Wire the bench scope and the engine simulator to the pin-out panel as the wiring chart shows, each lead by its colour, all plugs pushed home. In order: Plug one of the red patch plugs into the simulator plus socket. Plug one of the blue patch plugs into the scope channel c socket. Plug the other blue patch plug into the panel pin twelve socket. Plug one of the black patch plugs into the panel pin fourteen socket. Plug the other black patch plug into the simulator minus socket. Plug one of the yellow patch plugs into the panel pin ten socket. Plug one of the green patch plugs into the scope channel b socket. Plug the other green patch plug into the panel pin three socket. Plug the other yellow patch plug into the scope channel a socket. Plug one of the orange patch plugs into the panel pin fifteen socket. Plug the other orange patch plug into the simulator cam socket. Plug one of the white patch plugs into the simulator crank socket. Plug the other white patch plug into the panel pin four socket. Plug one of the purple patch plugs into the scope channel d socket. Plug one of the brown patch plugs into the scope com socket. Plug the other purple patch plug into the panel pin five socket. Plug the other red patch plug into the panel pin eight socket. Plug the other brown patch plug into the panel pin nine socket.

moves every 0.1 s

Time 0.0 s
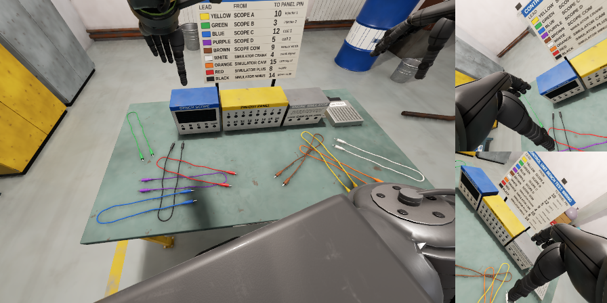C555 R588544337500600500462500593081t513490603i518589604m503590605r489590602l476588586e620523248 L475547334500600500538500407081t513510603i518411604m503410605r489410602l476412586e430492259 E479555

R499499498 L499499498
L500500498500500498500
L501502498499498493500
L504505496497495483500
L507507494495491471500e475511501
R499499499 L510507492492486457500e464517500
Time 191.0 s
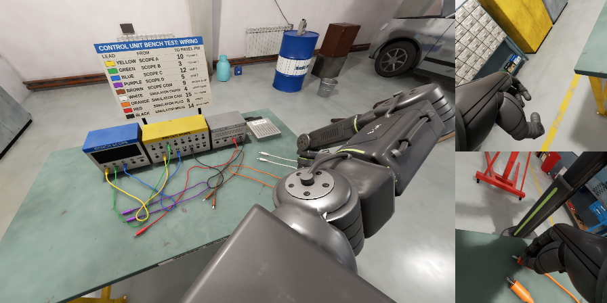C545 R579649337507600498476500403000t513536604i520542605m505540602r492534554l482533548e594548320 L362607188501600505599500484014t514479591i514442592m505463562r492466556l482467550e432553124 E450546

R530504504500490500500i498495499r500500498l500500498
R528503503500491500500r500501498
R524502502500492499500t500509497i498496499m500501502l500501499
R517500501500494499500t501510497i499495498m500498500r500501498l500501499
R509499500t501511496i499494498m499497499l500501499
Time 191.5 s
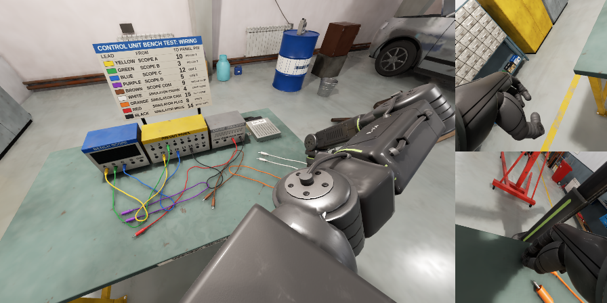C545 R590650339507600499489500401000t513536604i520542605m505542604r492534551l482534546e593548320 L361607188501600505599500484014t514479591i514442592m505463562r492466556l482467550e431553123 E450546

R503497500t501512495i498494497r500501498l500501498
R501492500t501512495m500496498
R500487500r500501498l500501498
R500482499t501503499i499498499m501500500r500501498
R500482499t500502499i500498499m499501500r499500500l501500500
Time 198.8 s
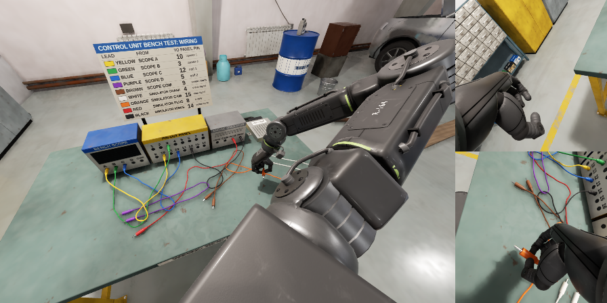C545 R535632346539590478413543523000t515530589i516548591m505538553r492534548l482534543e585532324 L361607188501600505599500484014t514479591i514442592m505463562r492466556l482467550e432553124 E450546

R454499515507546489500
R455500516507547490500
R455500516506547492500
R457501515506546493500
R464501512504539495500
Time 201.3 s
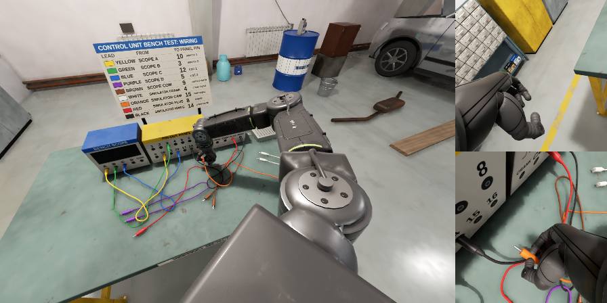C545 R471645371444582486577557529000t514530589i516548591m505538553r491535548l482535543e543565350 L362607188501600505599500484014t514479591i514442592m505463562r492466556l482467550e432553123 E450546

hold
R501499500
hold
R500499503500501501500
R496500510500502500500t505519488i505480484r500501499
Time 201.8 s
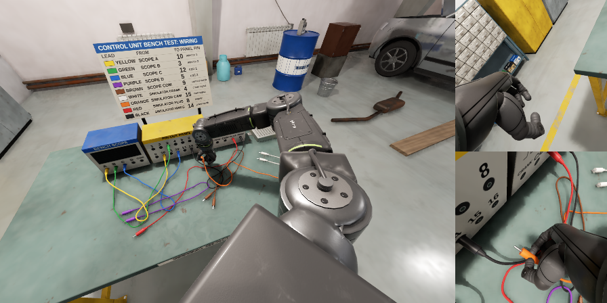C545 R471645372444582486577557529000t514530589i516548591m505538553r491535548l482535543e543566350 L362607188501600505599500484014t514479591i514442592m505463562r492466556l482467550e432553123 E450546

R493501517500503500500
R491502523500503500500
R491501525500503500500
R492500524
R493500519
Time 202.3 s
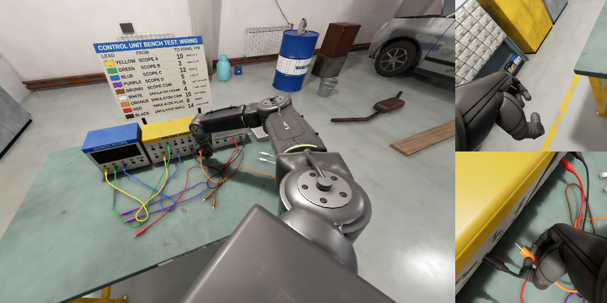C545 R467646381444582488578557525000t517530589i516547591m505538553r491536547l482535543e536567350 L362607188501600505599500484014t514479591i514442592m505463562r492466556l482467550e432553123 E450546

R496500514
R497500510
R498499507
R498499506
R499499505t501520488
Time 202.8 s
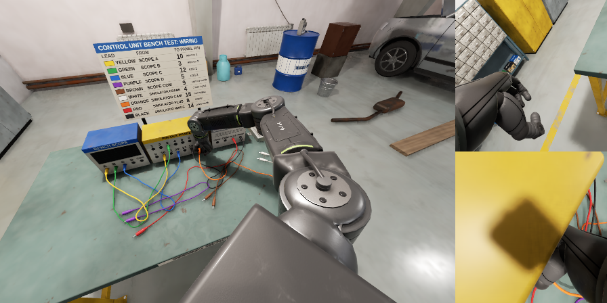C545 R465646386444582488578557525000t517530589i516547591m505538553r491536547l482535543e532568350 L362607188501600505599500484014t514479591i514442592m505463562r492466556l482467550e432553123 E450546

R498499507
R497499509
R497499509
hold
R499500507501500501500t503521486i505480485
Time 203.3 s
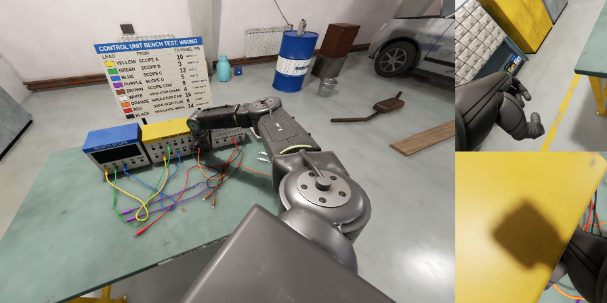C545 R464646388444582489578557525000t514530590i515548591m505538553r491536547l482535543e530569351 L361607188501600506599500484014t514479591i514442592m505463562r492466556l482467550e432553125 E450546

R499500507
hold
hold
R500499502
R501499499
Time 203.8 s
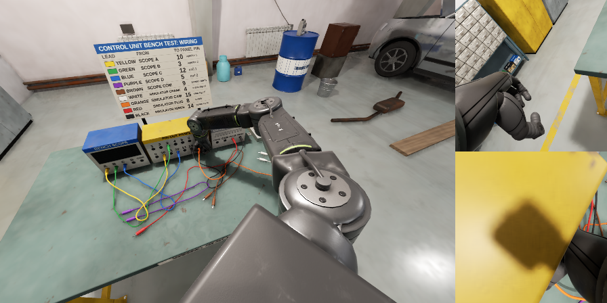C545 R464646388443582489578557525000t513530590i515548591m505538553r491536547l482535543e530569351 L361607188501600506599500484014t514479591i514442592m505463562r492466556l482467550e432553124 E450546

R503499495
R504499490
R508499481e513493501
R511498473
R513497468
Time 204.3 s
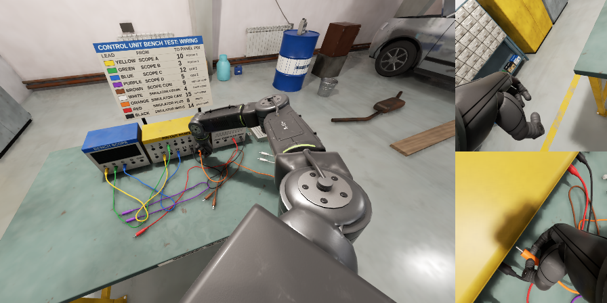C545 R467646381443582490578557526000t513530590i515548591m505538553r491536547l482535543e536567350 L362607188501600505599500484014t514479591i514442592m505463562r492466556l482467550e433553123 E450546

R513497468
R510498475
R507499483
hold
hold
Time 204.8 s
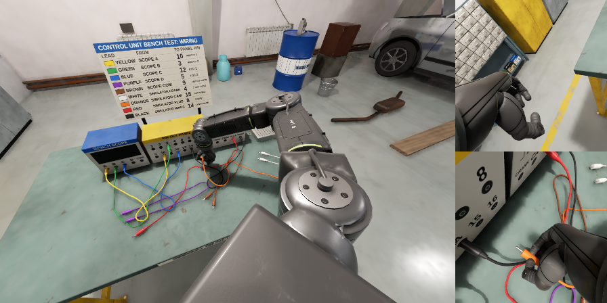C545 R470645372443582490578557526000t513530590i515548591m505538553r491536547l482535543e542565350 L362607188501600505599500484014t514479591i514442592m505463562r492466556l482467550e432553123 E450546

R501499498499500500500
hold
hold
hold
hold
R497501508502499501500
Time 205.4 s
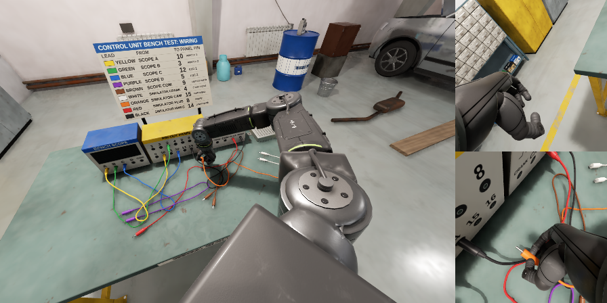C545 R470645371443582489578558525000t513530590i515548591m505538553r491536547l482535543e542565350 L362607188501600505599500484014t514479591i514442592m505463562r492466556l482467550e432553123 E450546

R494502517504498501500
R492503525506497502500
R491503527506497502500
R492502525
R493501522503499501500
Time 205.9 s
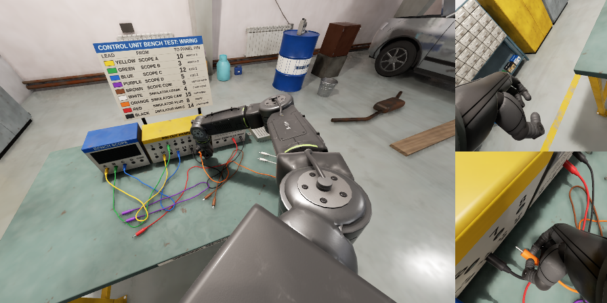C545 R466646382442581492575557532000t513530590i515548591m505538553r491536547l482535543e538567350 L362607188501600505599500484014t514479591i514442592m505463562r492466556l482467550e432553123 E450546

R495500516
R497499512
R498499508
R498499506
R498499506
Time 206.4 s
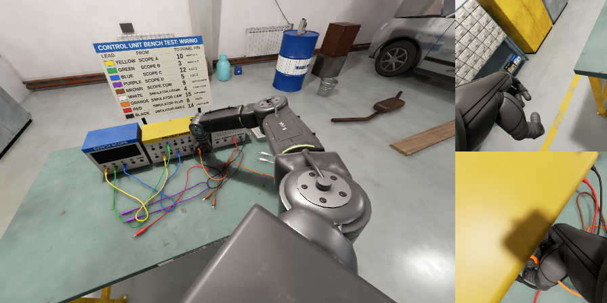C545 R465646387442581493575557533000t513530589i515548591m505538553r491536547l482535543e534568350 L362607188501600505599500484014t514479591i514442592m505463562r492466556l482467550e432553123 E450546

R498499506
R497499507
R496499508
hold
hold
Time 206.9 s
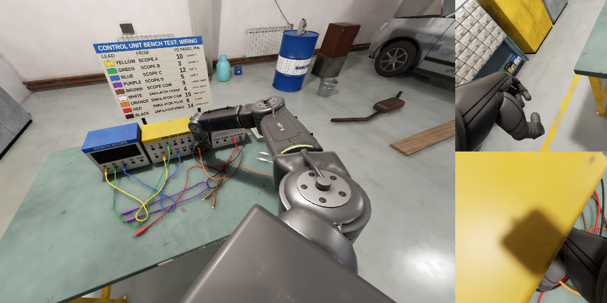C545 R464646389442581493575557533000t511531589i515548591m505538553r491536547l482535543e532569350 L361607188501600505599500484014t514479591i514442592m505463562r492466556l482467550e432553124 E450546

hold
hold
R498499505
R497498506
R496498507
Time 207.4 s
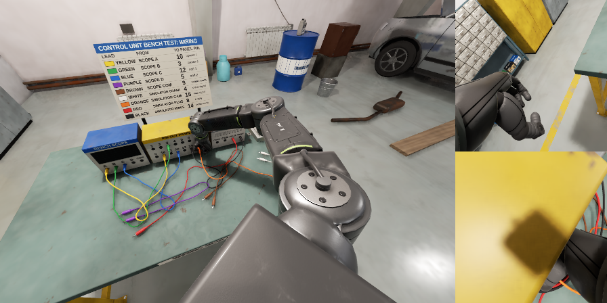C545 R463646390442581493575557533000t511531589i515548591m505538553r491536547l482535543e532569351 L361607188501600505599500484014t514479591i514442592m505463562r492466556l482467550e432553124 E450546

R495499506
R495499506
R494499507
hold
R495499507
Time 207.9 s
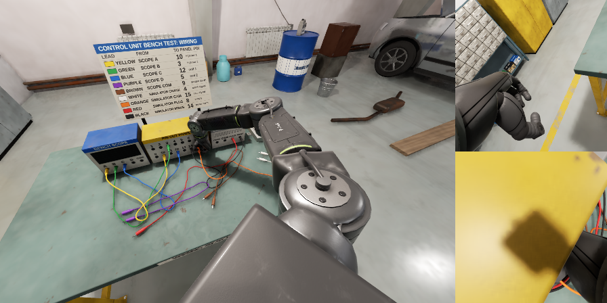C545 R463646390442581493575557532000t510531589i515548591m505538553r491536547l482535543e530569351 L361607188501600506599500484014t514479591i514442592m505463562r492466556l482467550e431553124 E450546

R496499507
R496499508
hold
R495500507
hold
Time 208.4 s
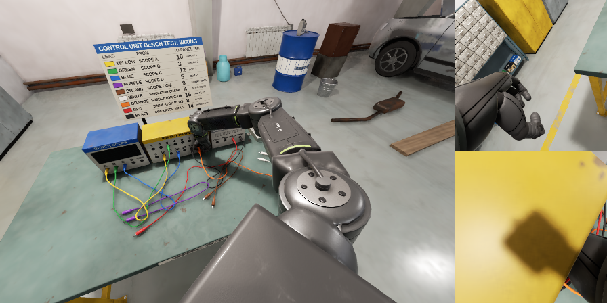C545 R462646391442581493575557532000t509531589i515548591m505538553r491536547l482535543e529569351 L361607188501600506599500484014t514479591i514442592m505463562r492466556l482467550e431553124 E450546

hold
hold
R498500502t504510494i502488493
R500500499t500500501i500499500
R501500499t500499500i499500500
R501499499t500498500i499501500
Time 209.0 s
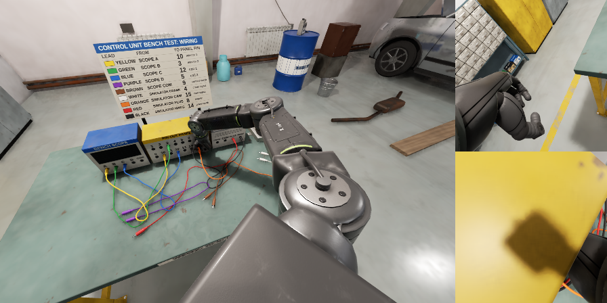C545 R463646391441581493575557533003t509529589i515550592m505538553r491536547l482535543e531569350 L362607188501600505599500484014t514479591i514442592m505463562r492466556l482467550e432553123 E450546

R504495498i499501499e504494501
R509490496t501498499i500502499
R514484492499497500500t502492501i499508499m500499503r500500502l500500501
R517480487497493500500t503492502m500499506r500499503l500498504
R519475479496489500500t503495501i499505500m500499506r500498506
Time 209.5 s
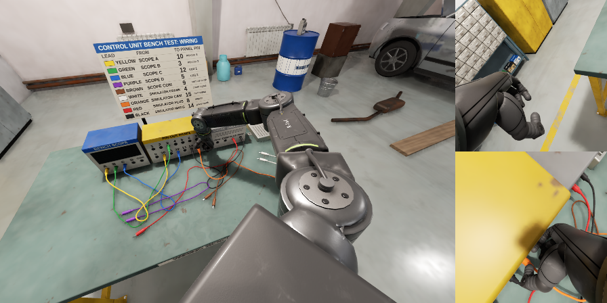C545 R468640387442581489574558536014t511521590i514558591m505536557r491535549l482533545e537565350 L362607188501600505599500484014t514479591i514442592m505463562r492466556l482467550e432553123 E450546

R521471472495487500500t503499500m500500505l500499502
R522469467494487500500t502500500m500500504r500500503l500500501
R521470464494487500500r500500502l501500501
R518475468494488500500r500500502
R513480474495490500500l501500501
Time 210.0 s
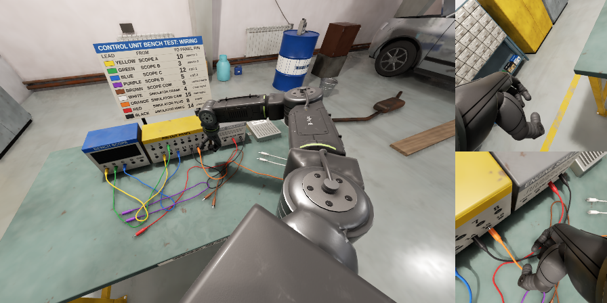C545 R476628373446579473566561544014t514521590i514558591m505536562r492534554l482533548e552560348 L362607188501600505599500484014t514479591i514442592m505463562r492466556l482467550e432553123 E450546

R508488484497493500500l500500501
Rr500500501l500500501
Rl500500502
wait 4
R501499499
hold
hold
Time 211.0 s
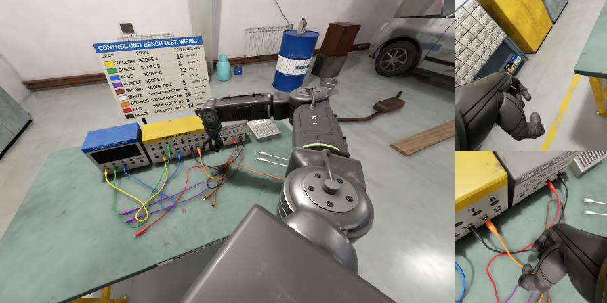C545 R478626370447579469564561546014t514521590i514558591m505536562r492534556l482533550e555559347 L362607188501600505599500484014t514479591i514442592m505463562r492466556l482467550e432553123 E450546

hold
R496508510500505499500t500502500i500498500
R491518521501510499500t501509497i501491497m500500499r500500498l500500499
R483530534502514498500t500502499i500498499m500500501r500500499l501500500e465508508
R479536540503516498500t501509497i501492497m500500499r500500498l500500499e453512509
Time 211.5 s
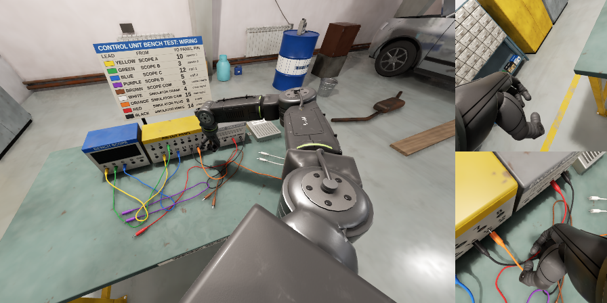C545 R474633378445580475570560539007t514526589i515553590m505536562r492534554l482533550e549561349 L362607188501600505599500484014t514479591i514442592m505463562r492466556l482467550e432553123 E450546

R478536535503516497500t500497502i499503502m500500501r500500501l500500501
R480530525503514498500
R485521513502509499500
R490514505
R494509500
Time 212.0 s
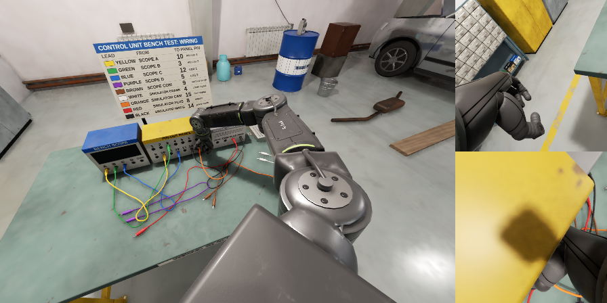C545 R466645387444582485577558529010t514523591i514555592m505536562r492534555l482533550e533567350 L362607188501600505599500484014t514479591i514442592m505463562r492466556l482467550e433553123 E450546

R496506499
hold
hold
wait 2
Rt500505500i500495500
R500499499
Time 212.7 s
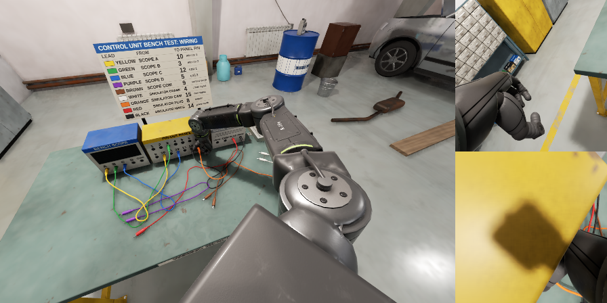C545 R465646387444582486577558529009t514524591i514555592m505536562r492534555l482533550e532568350 L362607188501600505599500484014t514479591i514442592m505463562r492466556l482467550e432553123 E450546

Ri501495500
Ri501495500
R501500499i501495500
Rt500497500i500499500
Rt501506496i501492495m500500499r500500499l501500499
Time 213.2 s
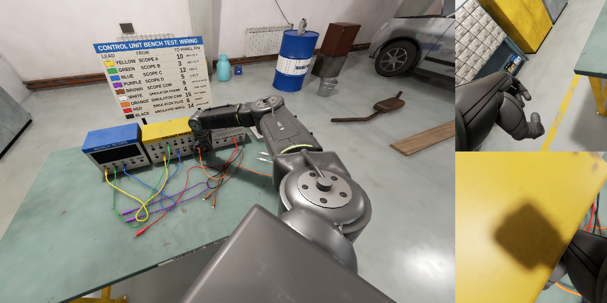C545 R465646387444582486577558529003t514527591i516548592m505536562r492534555l482533550e532568350 L362607188501600505599500484014t514479591i514442592m505463562r492466556l482467550e432553123 E450546

Rt502516490i503485489m500500497r500500497l501500498
R499499503t503522486i505481485
R496499506m500500497l501500498
R496499507t504522486i505480485m500500497r500500498l501500498
R496499506t504521487r500500498
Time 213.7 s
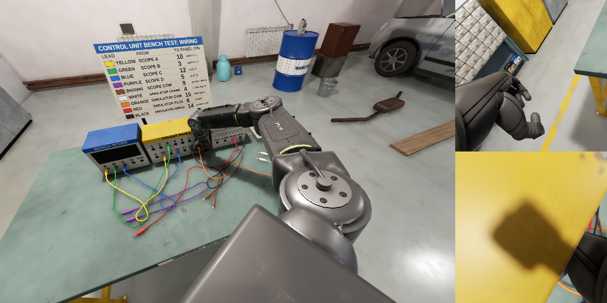C545 R464646388444582486577557529000t513530589i515547591m506536558r492534552l483533548e530568350 L362607188501600505599500484014t514479591i514442592m505463562r492466556l482467550e432553124 E450546

R496499506i505479484m500500497r500500498l500500498
R496499506r500500498l500500498
R496498506
R497498506m500500498r500500498l500500498
R497499507
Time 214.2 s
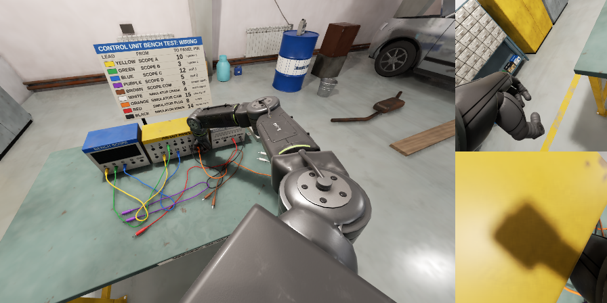C545 R463646389444582486577557529000t513530589i515548592m506536555r492534550l482533545e528569350 L361607188501600505599500484014t514479591i514442592m505463562r492466556l482467550e432553124 E450546

R498500506
Rt506520487m500501499r500501499l500501499
hold
R497500504
hold
Rm500501499r500501499l500501499
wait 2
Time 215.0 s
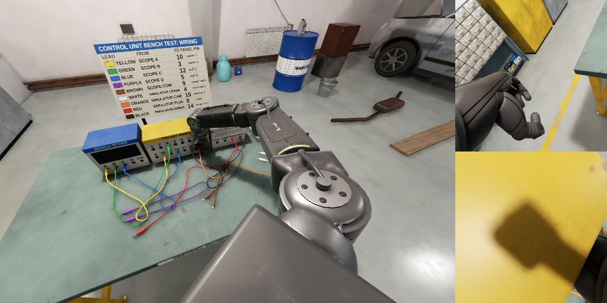C545 R463646390444582486577557529000t512530589i515548592m506538553r492535547l482535543e528569351 L361607188501600505599500484014t514479591i514442592m505463562r492466556l482467550e432553124 E450546

R499500501t504511495i503488493
R501499499t500499500i500499500m500499501r500499501l500499501
R501500498i500501500
R501499499t499498500i500501500
R504495498t500498500i500501500
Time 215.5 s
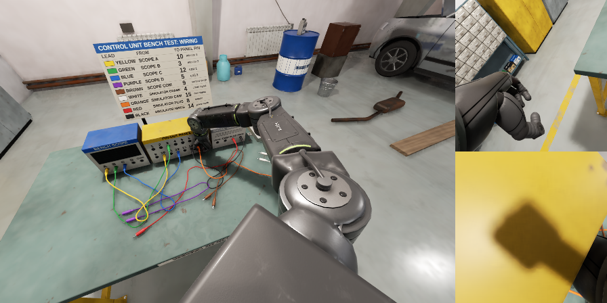C545 R464646389444582486577558529003t512528589i515550592m506537553r492534548l481534543e530568350 L362607188501600505599500484014t514479591i514442592m505463562r492466556l482467550e432553123 E450546

R509489497t500497500i500502500
R516481491500495501500t501492501i499509499m500500503r500500502l500500501
R521474482499491501500t501494501i499508499m500500505r500501504l501499503
R525466470498486502500m500499506r500500504
R527462460497483502500t502499500i500501500m500500505l501499504
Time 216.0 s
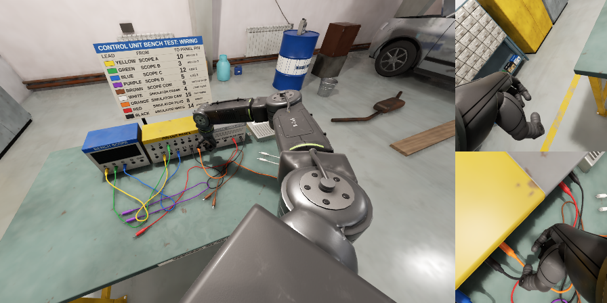C545 R472635381445581479572559537014t513521590i514558591m506537559r492534552l482533546e541564350 L362607188501600505599500484014t514479591i514442592m505463562r492466556l482467550e432553123 E450546

R525464459497483503500t501500500m500500504r499500502l500500503
R520472464497486502500
R511483478498491501500r500500502
R505492490l500500501
hold
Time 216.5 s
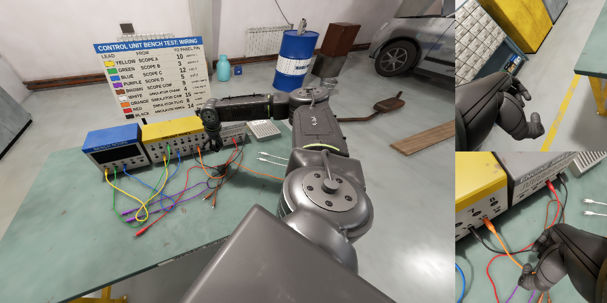C545 R478626370447579469564561546014t514521590i514558591m506537562r492534554l482533549e555560348 L362607188501600505599500484014t514479591i514442592m505463562r492466556l482467550e432553123 E450546

Rr500500501
hold
R501498499
R501492499
R501485499
R501480499e503492500
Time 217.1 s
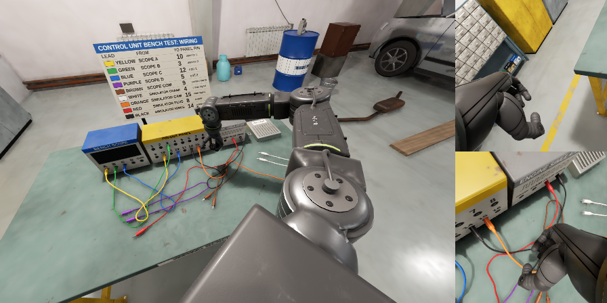C545 R478624370447579468564561546014t514521590i514558591m506537562r492534555l482533550e556559347 L362607188501600505599500484014t514479591i514442592m505463562r492466556l482467550e432553123 E450546

R500480499
R500486500
hold
R501498500
hold
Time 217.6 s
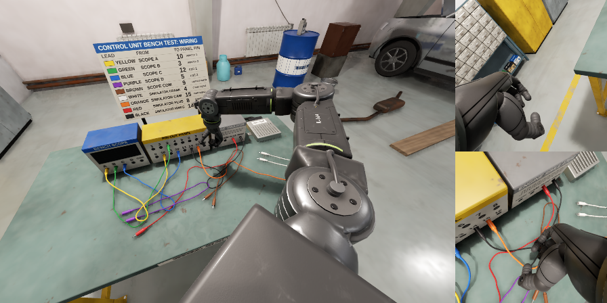C545 R478618370447579468564561546014t514521590i514558591m506537562r492534555l482533550e556557347 L362607188501600505599500484014t514479591i514442592m505463562r492466556l482467550e432553123 E450546

hold
B500499498
B501495492
B502490483
B502485473
B502480463
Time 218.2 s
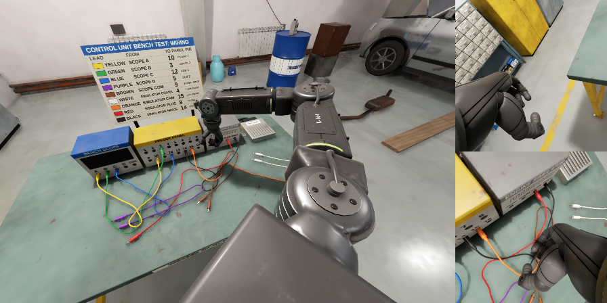C545 R478618370447579469564561546014t514521590i514558591m506537562r492534555l482533550e557557348 L362607188501600506599500484014t514479591i514442592m505463562r492466556l482467550e433553124 E450546

B503476455
B504471447
B504467440
B504464434
B504461429
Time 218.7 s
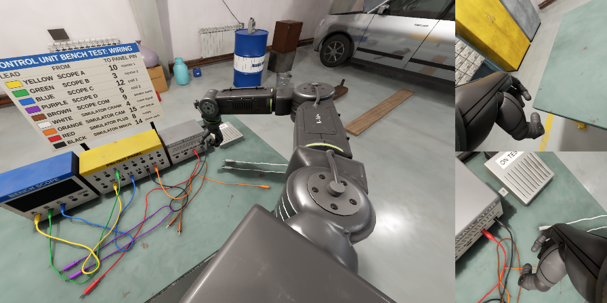C545 R478618370447579468564561546014t514521590i514558591m506537562r492534555l482533550e557557347 L362607188501600505599500484014t514479591i514442592m505463562r492466556l482467550e433553123 E450546

B504458424
B504457420
B505456418
B505455417
B504455418
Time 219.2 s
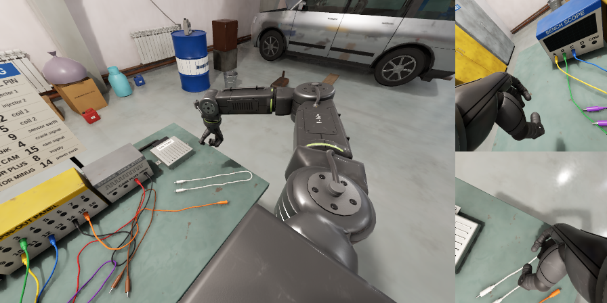C545 R478618370447579468564561546014t514521590i514558591m506537562r492534555l482533550e557557347 L362607188501600505599500484014t514479591i514442592m505463562r492466556l482467550e433553123 E450546

B504455419
B504457421
B504459424
B504461429
B505464435
